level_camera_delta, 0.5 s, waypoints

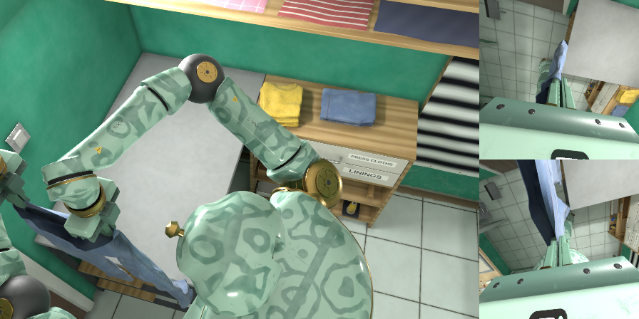R -291 759 319, -1 100 0, 27 1 96, 3. L -495 760 386, 0 100 0, 28 0 96, 2. Base. Camera 1501, -2 84 54, 100 2 0

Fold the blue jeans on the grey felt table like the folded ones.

R500500501500500500497 L500500501500500500500 B500500500
